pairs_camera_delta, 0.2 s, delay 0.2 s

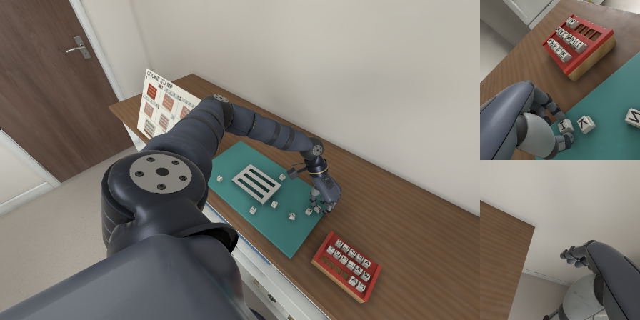R 476 140 117, 0 68 73, 86 -38 35, 96, tips 15 -12 123, 21 106 124, 4 106 125, -13 107 122, -28 104 102. L 272 163 695, 0 68 73, -63 -57 52, 10, tips 15 -29 125, 15 -64 126, 6 -43 74, -10 -40 66, -22 -39 60. Base. Head 59 47. Camera 651, 0 -68 -73

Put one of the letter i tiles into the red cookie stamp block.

R: position x=+0 y=+0 z=+0 | L: position x=+0 y=+1 z=+0 rotation rx=+0.1 ry=+0.0 rz=+0.0 grip=-10 thumb thumb_x=+0 thumb_y=-6 thumb_z=+0 index index_x=+0 index_y=+5 index_z=+0 middle middle_x=+0 middle_y=+0 middle_z=+0 ring ring_x=+0 ring_y=+0 ring_z=+0 little little_x=+0 little_y=+0 little_z=+0 | base forward=+0 left=+0 turn_left=+0.0 | head pan=-0.1 tilt=+0.0
